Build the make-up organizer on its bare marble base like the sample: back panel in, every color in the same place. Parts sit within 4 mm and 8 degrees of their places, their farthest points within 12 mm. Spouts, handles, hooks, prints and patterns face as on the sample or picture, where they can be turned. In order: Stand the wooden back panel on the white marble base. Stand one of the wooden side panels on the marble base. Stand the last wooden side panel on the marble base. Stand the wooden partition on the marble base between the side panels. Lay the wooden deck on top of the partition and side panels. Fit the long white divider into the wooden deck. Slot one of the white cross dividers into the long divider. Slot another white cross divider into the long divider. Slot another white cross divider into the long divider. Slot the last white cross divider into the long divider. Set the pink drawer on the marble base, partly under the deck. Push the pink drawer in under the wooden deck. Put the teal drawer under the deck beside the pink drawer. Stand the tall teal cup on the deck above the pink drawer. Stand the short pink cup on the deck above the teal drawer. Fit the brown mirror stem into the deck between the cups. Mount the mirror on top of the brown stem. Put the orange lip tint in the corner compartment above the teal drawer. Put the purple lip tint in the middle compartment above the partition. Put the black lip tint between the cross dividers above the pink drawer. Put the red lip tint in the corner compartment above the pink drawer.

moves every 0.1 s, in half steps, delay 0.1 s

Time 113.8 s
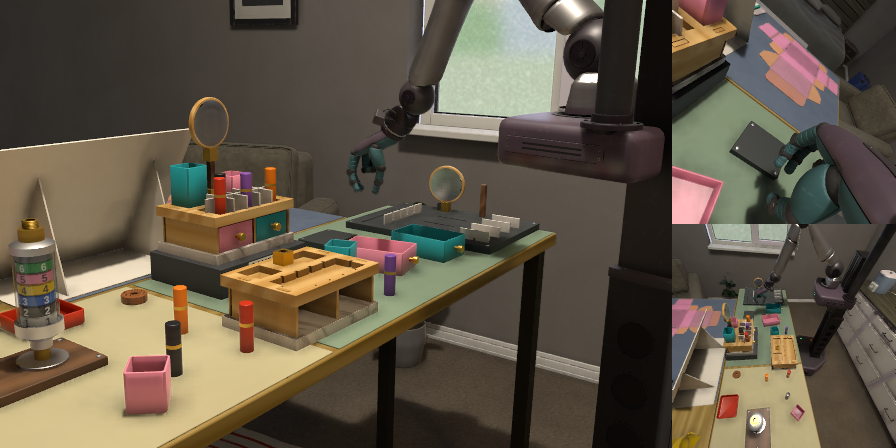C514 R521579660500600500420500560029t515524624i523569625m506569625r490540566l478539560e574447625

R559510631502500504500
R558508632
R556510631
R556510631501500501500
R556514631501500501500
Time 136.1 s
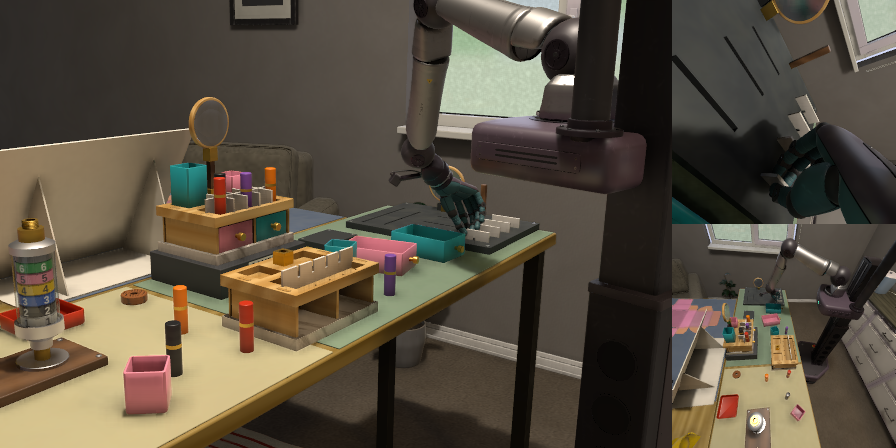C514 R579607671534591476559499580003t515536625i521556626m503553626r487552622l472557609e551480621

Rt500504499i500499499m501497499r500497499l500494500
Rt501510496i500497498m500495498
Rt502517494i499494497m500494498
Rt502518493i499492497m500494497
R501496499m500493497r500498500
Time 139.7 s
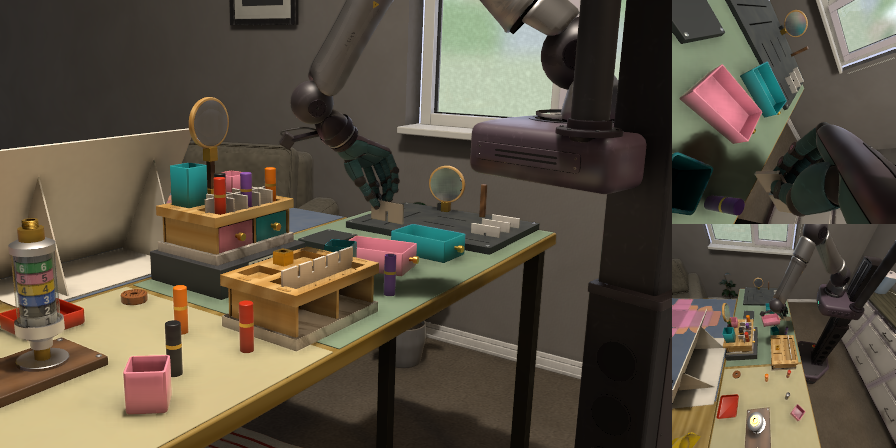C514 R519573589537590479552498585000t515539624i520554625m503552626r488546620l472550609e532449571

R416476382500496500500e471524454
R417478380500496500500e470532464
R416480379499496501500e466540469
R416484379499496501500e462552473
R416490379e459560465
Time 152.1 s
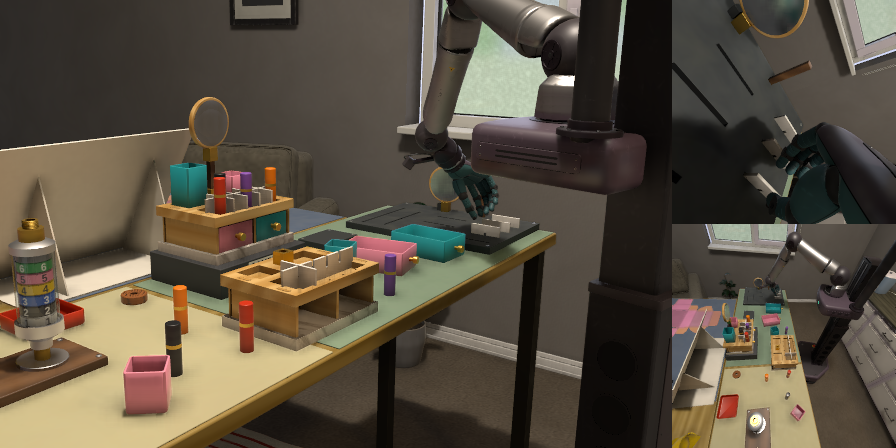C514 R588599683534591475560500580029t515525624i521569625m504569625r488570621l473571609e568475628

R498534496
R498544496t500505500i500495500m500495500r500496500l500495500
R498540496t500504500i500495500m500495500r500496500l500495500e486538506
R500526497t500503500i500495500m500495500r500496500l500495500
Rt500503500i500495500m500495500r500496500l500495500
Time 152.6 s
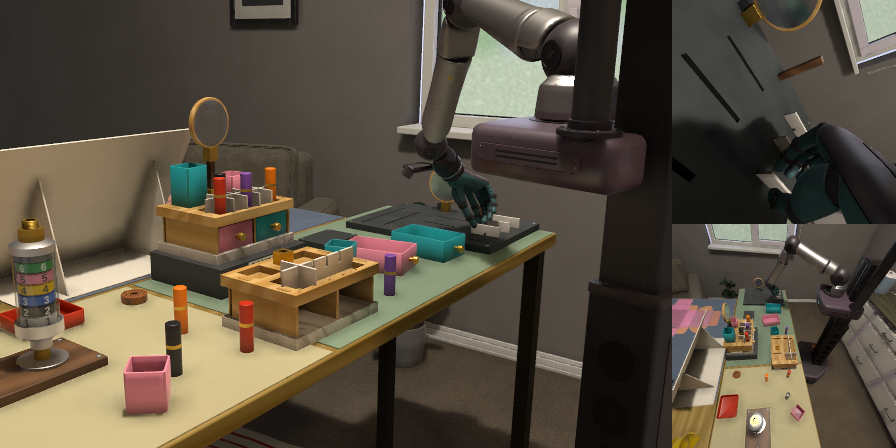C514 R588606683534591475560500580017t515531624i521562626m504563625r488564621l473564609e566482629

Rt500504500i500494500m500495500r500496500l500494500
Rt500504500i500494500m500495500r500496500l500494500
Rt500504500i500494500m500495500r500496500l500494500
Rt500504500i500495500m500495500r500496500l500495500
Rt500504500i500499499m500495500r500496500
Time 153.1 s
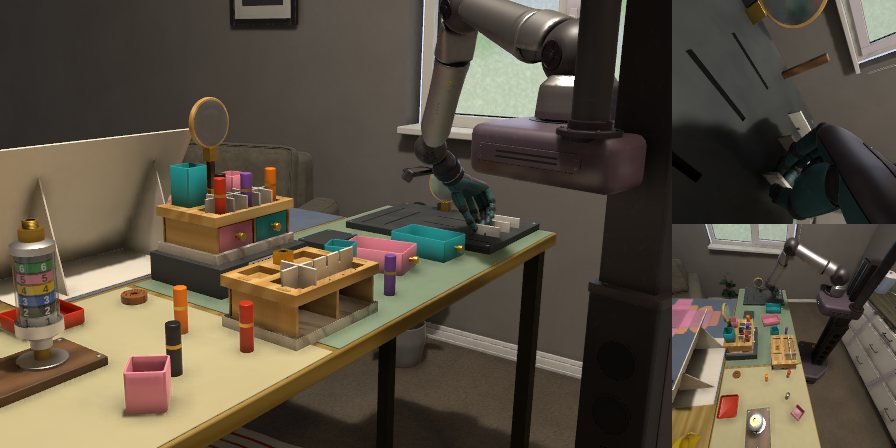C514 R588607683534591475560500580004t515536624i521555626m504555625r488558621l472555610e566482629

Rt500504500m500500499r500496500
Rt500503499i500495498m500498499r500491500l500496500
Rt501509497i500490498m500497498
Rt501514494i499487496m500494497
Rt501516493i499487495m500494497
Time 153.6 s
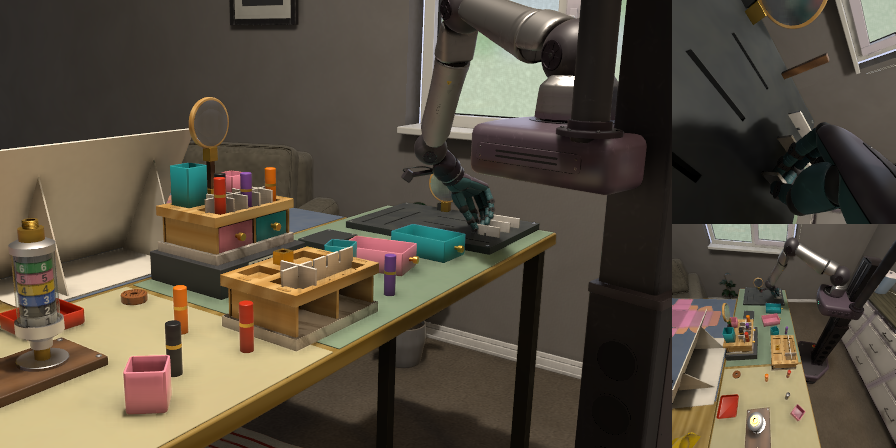C514 R588607683534591475560500580000t515539624i521554626m504554626r487550622l472550610e566482629

R500490497t501517493i499487495m500494497
R500478497m501494498
R500466497r501497499
R500460497
R500468497
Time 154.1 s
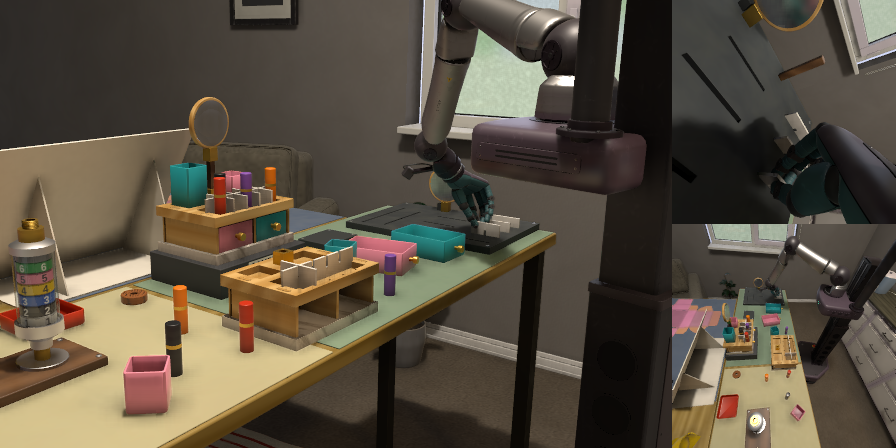C514 R588605683534591475560500580000t516539624i522553626m504553625r488549622l472549610e566480629

hold
hold
hold
hold
R497474492
R489452482
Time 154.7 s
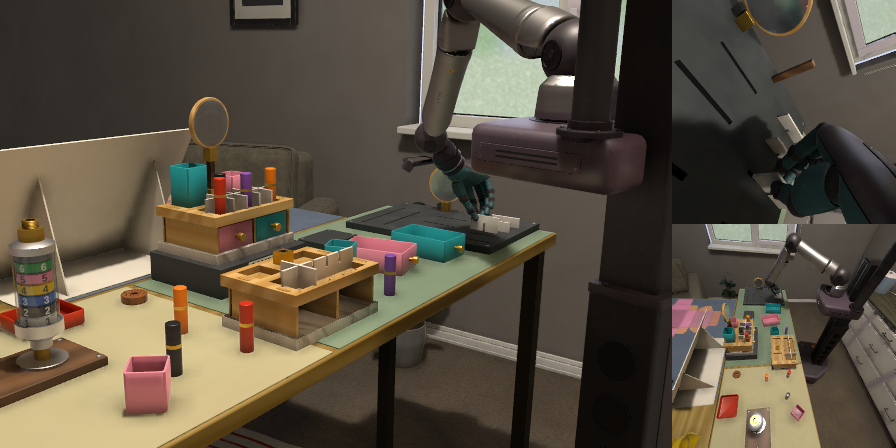C514 R588601683534591475560500580000t516539624i522553626m505553626r488548622l472549610e567476628

R471434457
R453430432e470428453
R436436411501500499500e457430444
R427446397e452436440
R421458388e452448440
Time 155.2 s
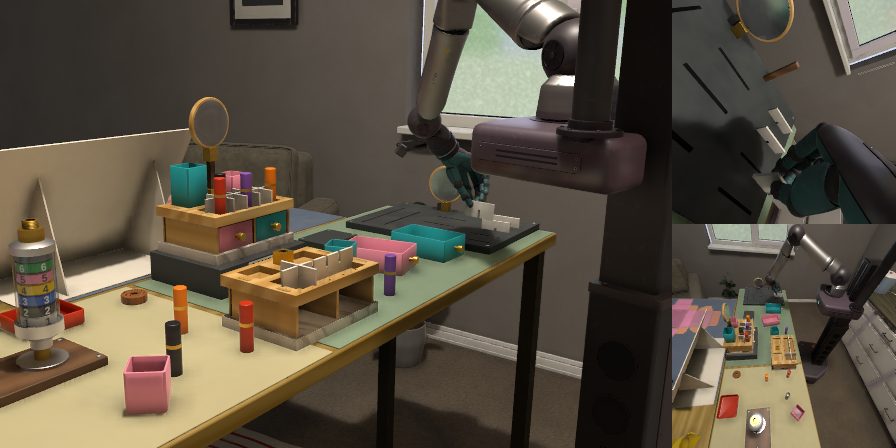C514 R581589674534591475560500580000t516539624i522553626m505553626r488548622l472549610e563464621

R421466386500500497500
R419472384500498497500t502516494
R419474384
R419476384
R418478383500500500500
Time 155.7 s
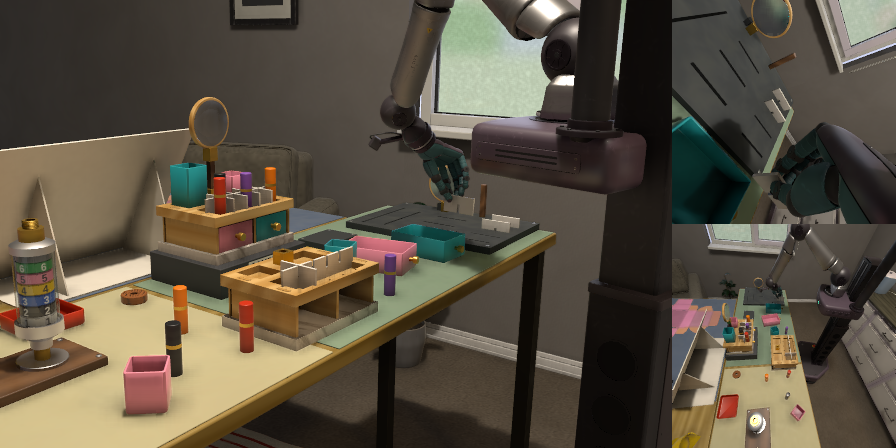C514 R563582649535591476559498581000t516539624i522553626m505553626r488548622l472549610e552453606

R418478383501500499500e459480441
R418478383e459484441
R419478384501498499500e459486441
R419478384e464490445
R419480384e465494446
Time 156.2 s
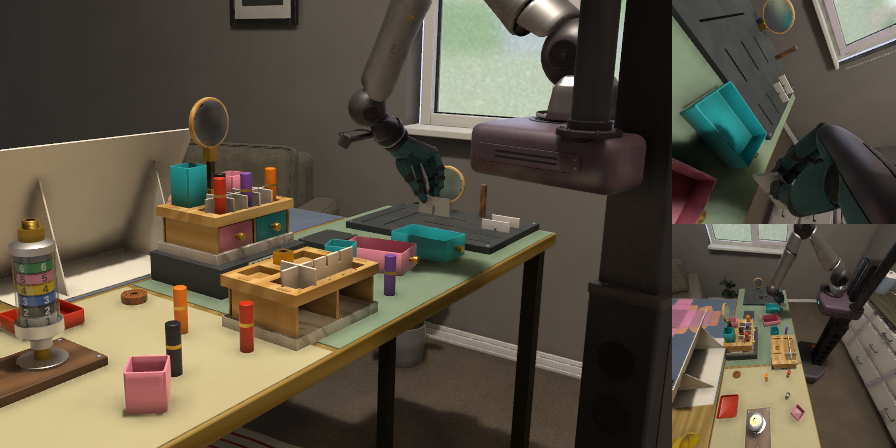C514 R545577625536591478559496581000t516539624i522553626m505553626r488548622l472549610e544450594

R419480384e465498449
R419478384500498500500
R419478384501498499500
R419478384
R419480384t502517494r500498498
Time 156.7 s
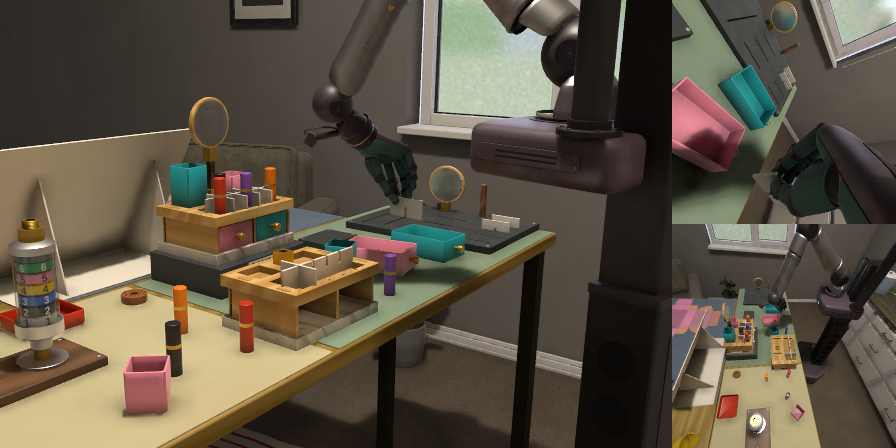C514 R528573601537591479557495582000t516539624i522553626m505553626r488548622l472549610e537450583

R421478386e463516446
R422478384
R420478383500500497500
R420480383501498499500
R419482384
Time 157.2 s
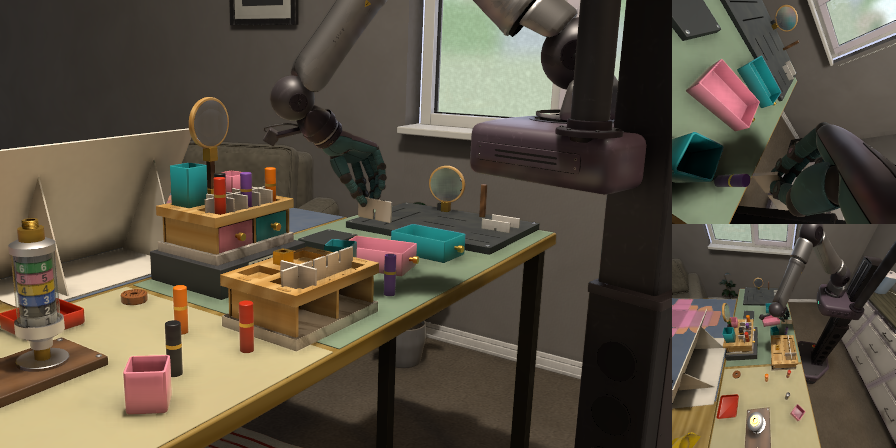C514 R513569580538590480557494582000t516539624i522553626m505553625r488547621l472549610e531452575

R419486384e458540437
R419494384500500500500
R421504386
R426520394
R438536408500500500500
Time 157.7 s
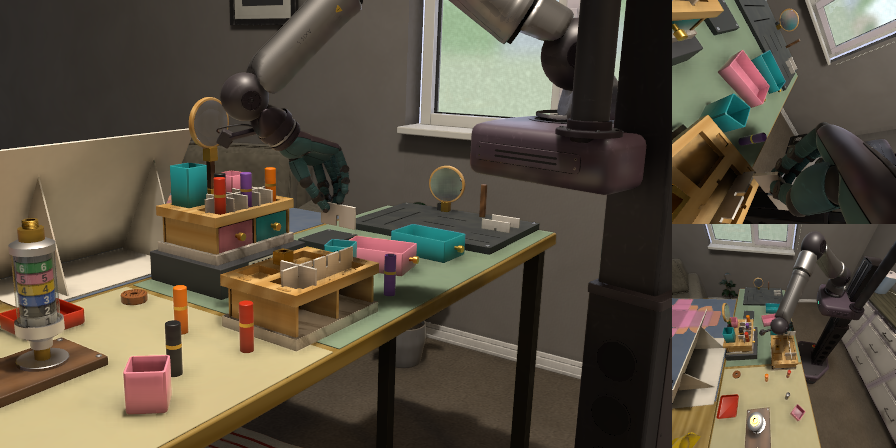C514 R495567556539590481557493582000t516539624i522553626m505553625r488547621l472549610e523461562

R458550437t501516494r500499500
R477554463
R492540485
hold
hold
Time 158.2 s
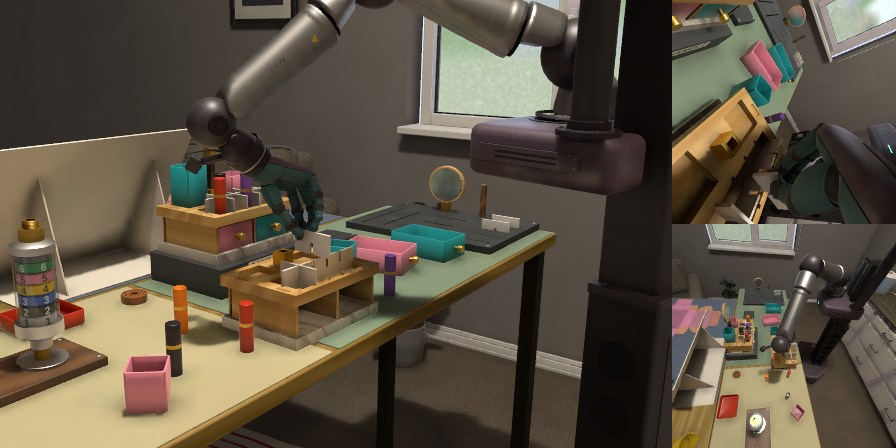C514 R486576544539590481557493582000t516539624i522553626m505553626r488547621l472549610e516474555

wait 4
R504498501
hold
R504498501
R504498501
hold
hold
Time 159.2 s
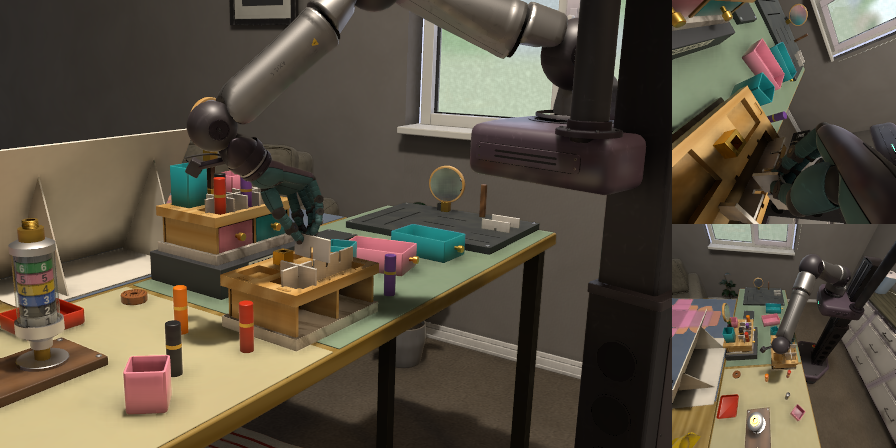C514 R486577544539590481557493582000t516539624i522553626m505553626r488547621l472549610e516475555

hold
R503498500500498497500
R501500499498496496500
R501502499498494496500
R501502499
R501504499e497508489
R503506500
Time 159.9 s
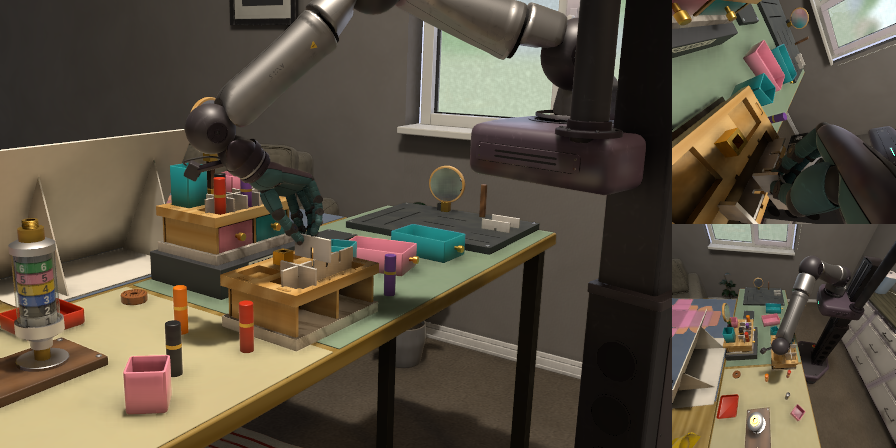C514 R486578544541589481554493584000t516539624i522553626m505553626r488547621l472549610e515476554

R503510500
R503512500
R503512500
R503512500
R503512500
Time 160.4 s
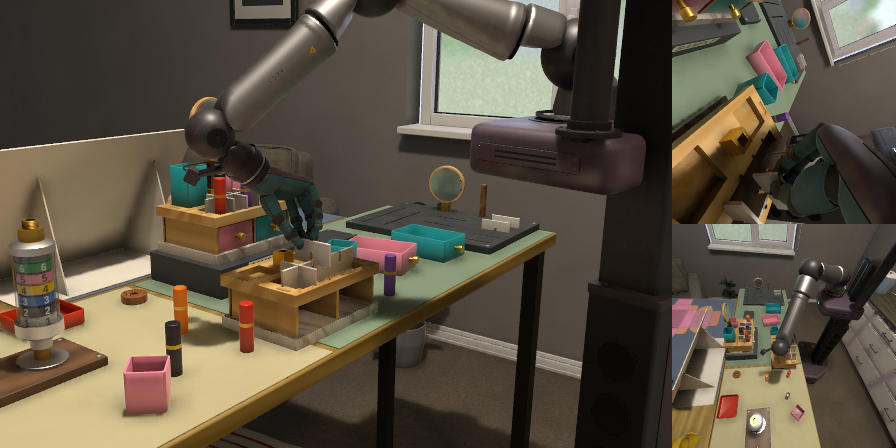C514 R486580544541589481554492584000t516539624i522553626m505553626r488547621l472549610e515477553

R503512500
R503512500
R503510500
R503508500
hold
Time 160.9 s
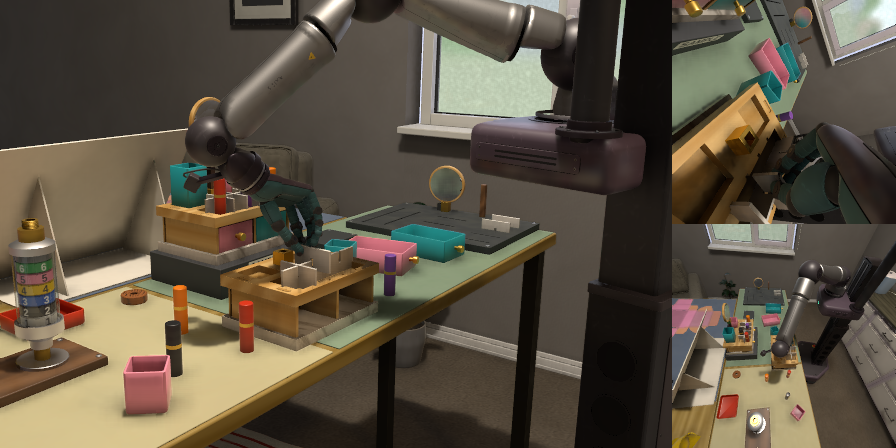C514 R486583544541589481554492584000t516539624i522553626m505553626r488547621l472549610e514479553

hold
hold
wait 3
R503500500501502501500
R503502500
R503504500
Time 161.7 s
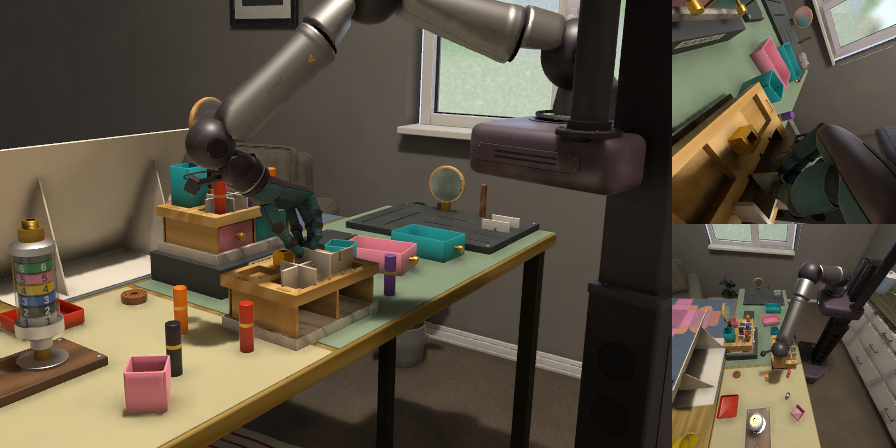C514 R486583544541589481555492583000t516539624i522553626m505553626r487547621l472549610e514480553

hold
R504506498t500517494i498487495m500495497r501498499
R504506498
R504508498
R503508500
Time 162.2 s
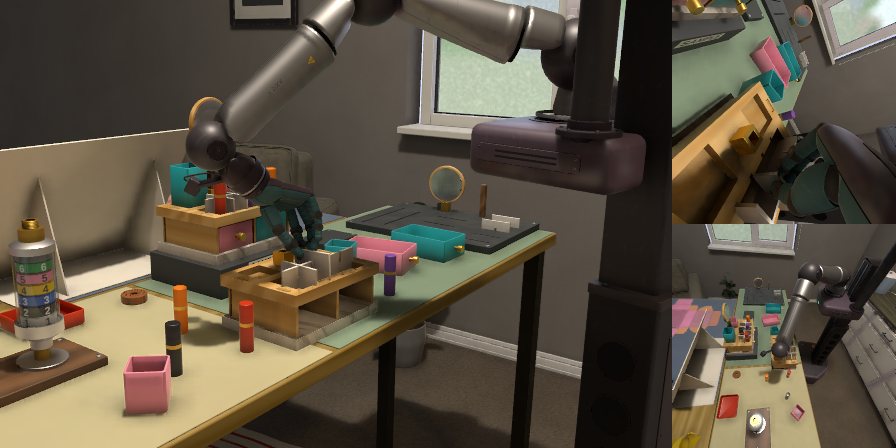C514 R486584544541589481555492583000t516539624i522553626m504553625r488547621l472549610e514481553

R503508500
R503508500
R503510500
R503514500
R503498500
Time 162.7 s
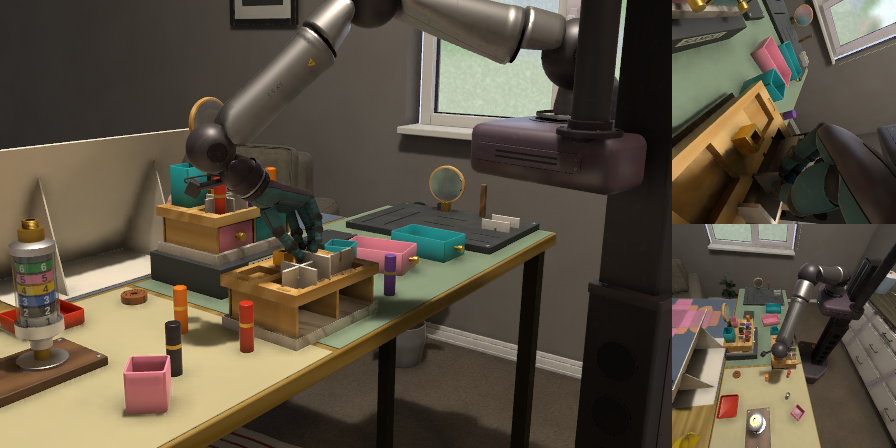C514 R486585543541589481555492583000t515539624i521553626m504553625r488548621l472549610e514481553

hold
hold
Rt502517494r500499499
hold
hold
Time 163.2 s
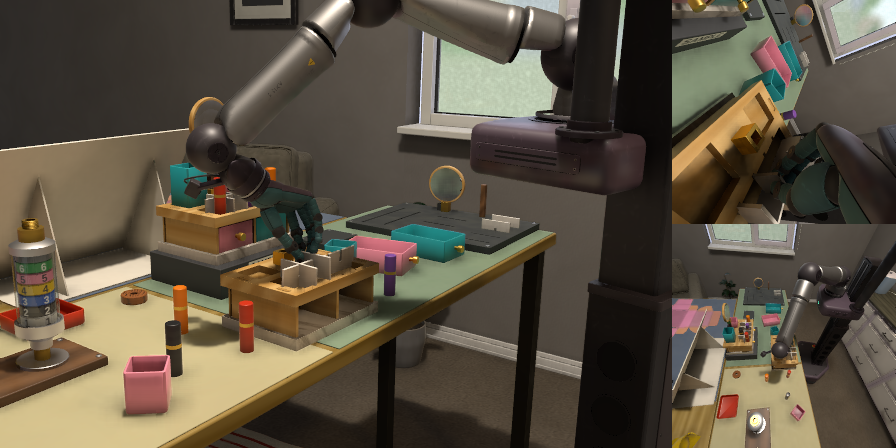C514 R486585543541589482555492583000t516539624i521553626m504553625r488548621l472549610e514481553

hold
R503498500500498503500
R503496500502498504500
R503494500502498504500
hold
R503498500
R503502500
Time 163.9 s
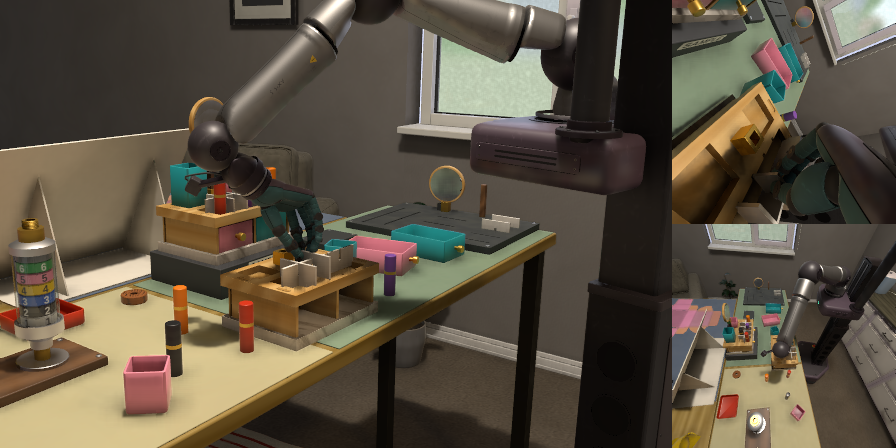C514 R486585544539590483554493584000t516539624i522553626m504553625r488548621l472549610e514480553

R503506500t501517493r500500501
R503506500
R503506500
R503506500m500495498r500498499
R503508500
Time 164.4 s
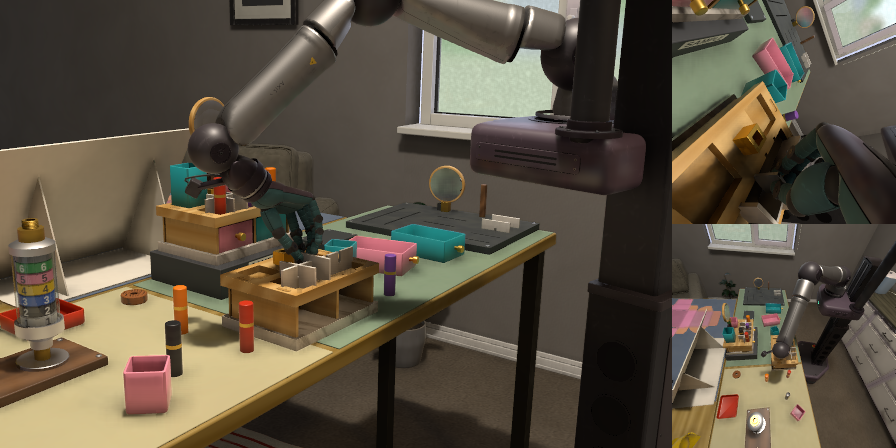C514 R486586544539590483554493584000t516539624i522553626m504553625r488548622l472549610e514481553

R504510498
R504512498
R504512498
R503510500
R503510500
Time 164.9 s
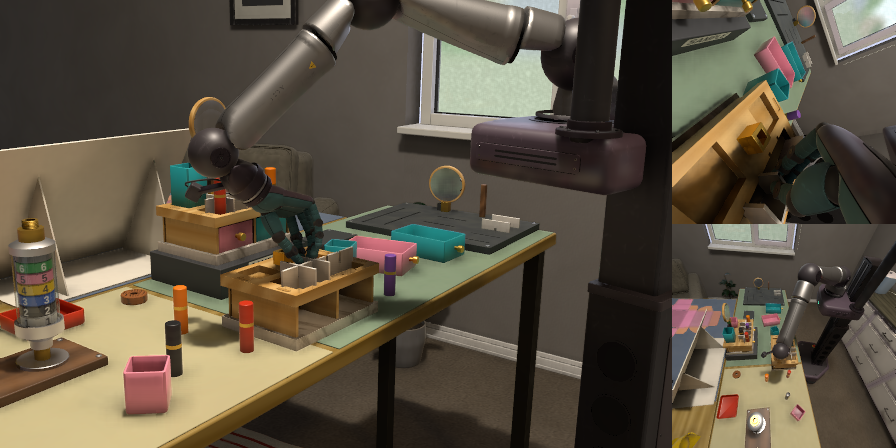C514 R486588544539590483554493584000t516539624i522553626m504553625r488547621l472549610e513482553

R503508500
R504508498
hold
hold
hold
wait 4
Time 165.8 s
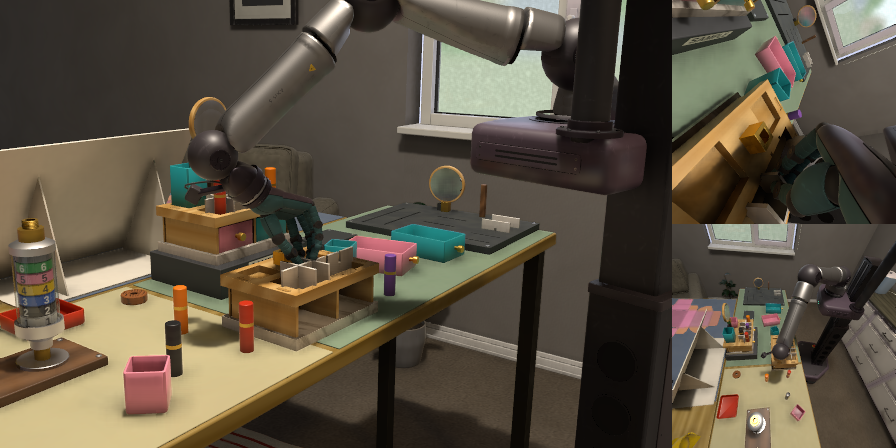C514 R486588544540590482554493584000t516539624i521553626m504552625r488547621l472549610e513483553

hold
hold
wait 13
R503502500499500499500t501509497i499493498m500498499r501500500
R501498501497500497500t499500500i500499500m500499500r500499500
R502498504494500492500t500498500i500502500m500502500r500502500l500502500
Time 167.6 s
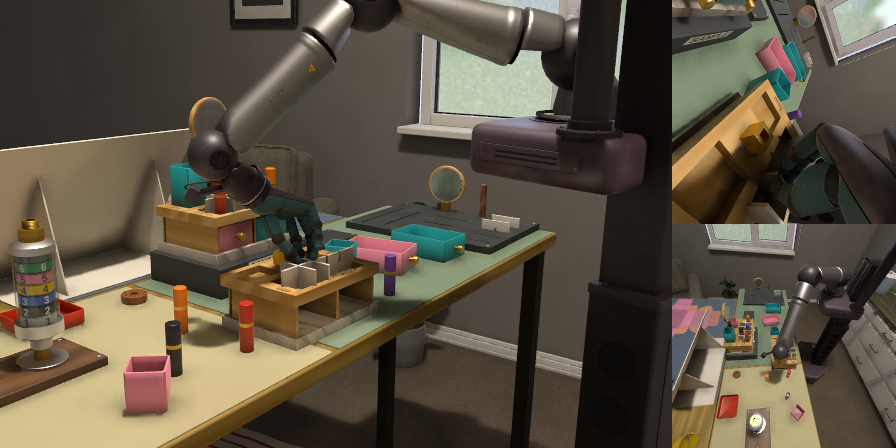C514 R486588544540590482554493584000t516538624i521553627m504553626r488547621l472549610e513483553

R500498506491500486500t500496500i500507501m500504500r500504500l500505500
R500496506488502483500t500494500i500506499m500509500r500513500l500511500
R499494504489502485500t500494500i500506498m500506500
R499492504494502489500t500498500i500509499r500509501l500505500
R499490501497500494500t500501500i500504500l500505500
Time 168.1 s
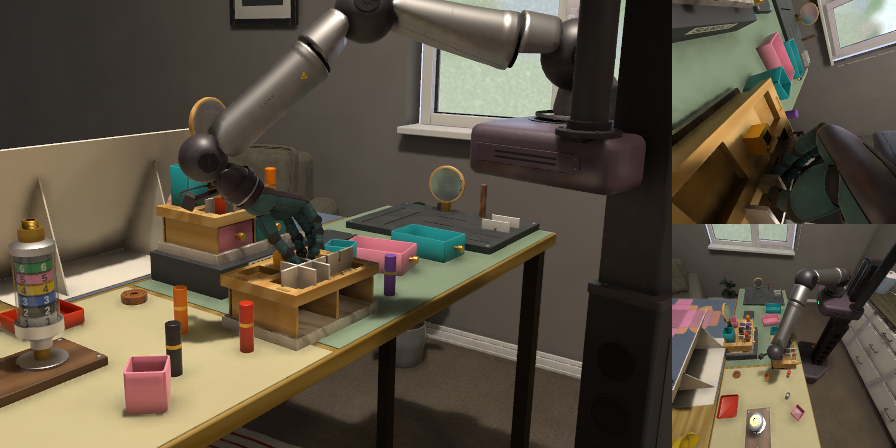C514 R486587544549584476554493584014t515531624i521560625m504560626r488559621l472560610e512488555

R500492500i500501500
hold
R501496501t500501500
hold
hold
R503490500t500492500i500508500m500509500r500509500l500508500
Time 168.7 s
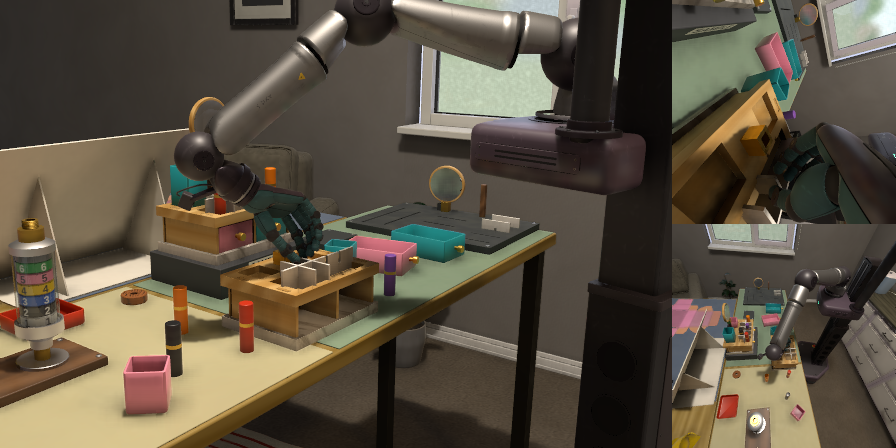C514 R485586545549583476554493584013t515533624i521561625m504560626r488561622l472563610e512488555

R504480501
R509462505
R516448515m500502500
R531442540e519432526
R552446567
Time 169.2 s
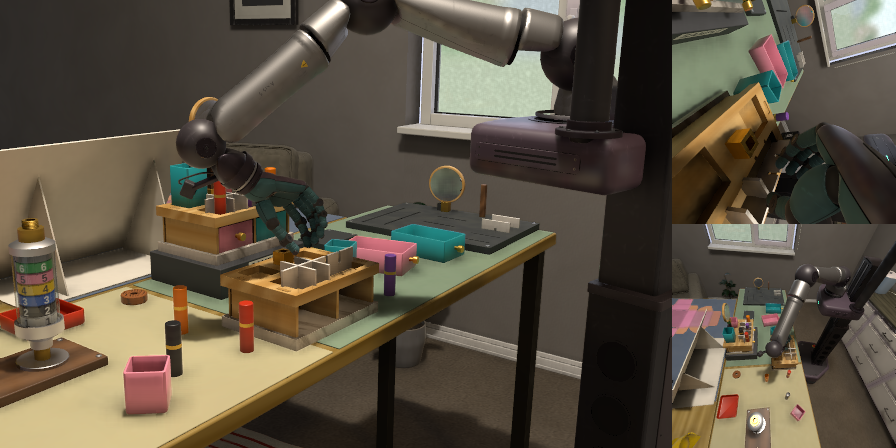C514 R487579547549584476554493584029t515525624i521568625m504569626r488570622l472571610e514481558

R570458592500502503500
R582472606
R588486614500502503500e544430568
R591494617e543440562
R591500617500502503500
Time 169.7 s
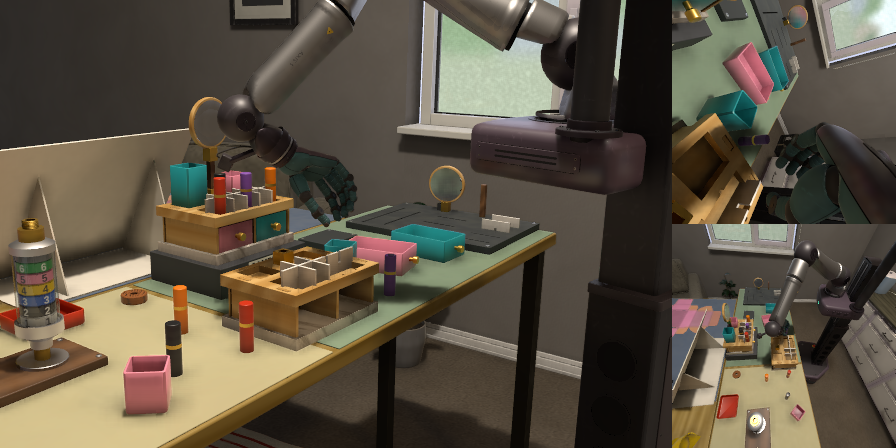C514 R502574568547584475555494583029t515525624i521569625m504569626r488570622l472571610e522465571

R591504617502502504500
R591508617
R591508617502500504500
R591508617e544472552
R591508617502502504500e544474549
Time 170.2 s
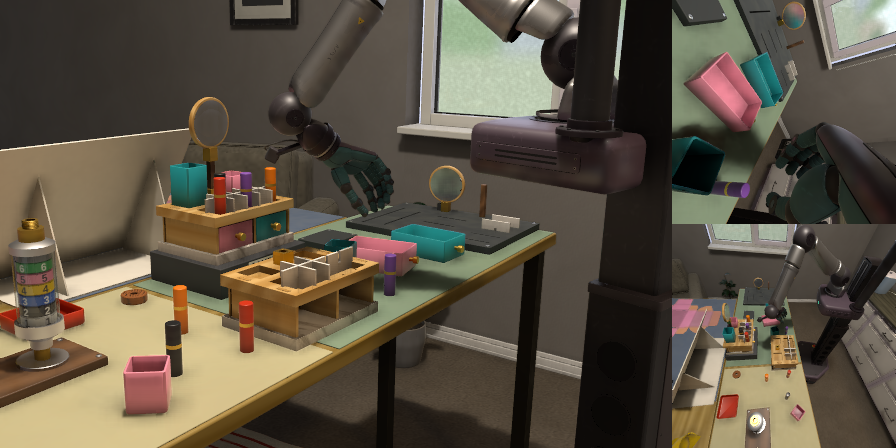C514 R518575590545586475556495583029t515525624i521569625m504569626r488570622l472571610e530458581

R592508615502502504500e543478548
R591508617502502504500e544482549
R591508617e544486549
R591508617502502504500e544490549
R591508617
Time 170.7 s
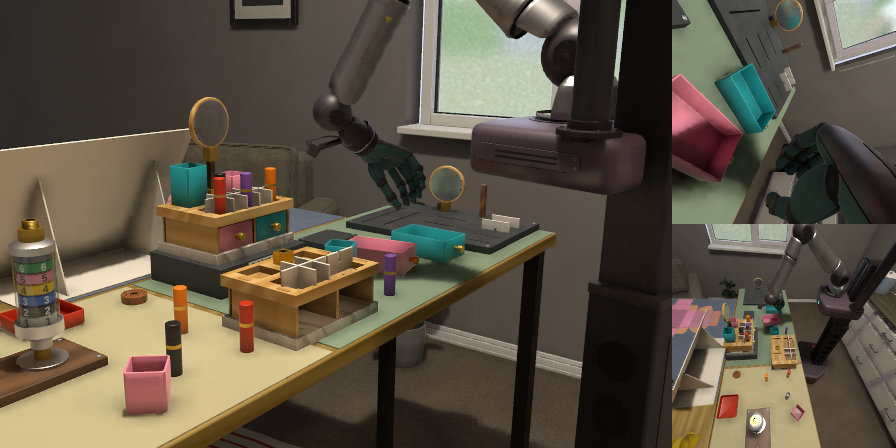C514 R538577616542587475557496582029t515525624i521569625m504569626r488570622l472571610e541453594

R591508617502502504500
R591510617
R592510615502500504500
R592510615502502504500e544508549
R591508617502502504500e546510548
